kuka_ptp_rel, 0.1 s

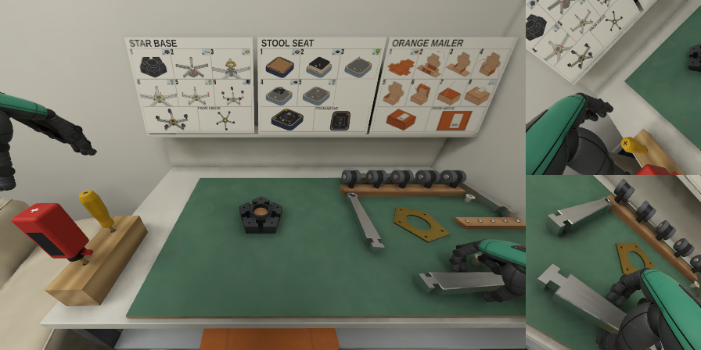R joints 123 122 -112 128 76 -56 6, 386 -450 41, 0 1 -100, 100 4 0, 44, tips 15 17 125, 24 76 125, 6 76 125, -10 40 66, -21 39 60. L joints 135 88 -87 113 96 -86 16, 457 363 285, 0 -1 -100, -98 20 0, 96, tips 15 12 123, 21 -106 124, 4 -106 125, -13 -107 122, -28 -104 102. Torso joints 170. Base. Head 0 20. Camera 193 0 432, 84 0 -54, 0 -100 0

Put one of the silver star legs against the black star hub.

R: PTP_REL {A1 -0.13, A2 -0.39, A3 0.13, A4 -0.19, A5 0.17, A6 -0.45, A7 0.11}
R: GRIP(44.2)
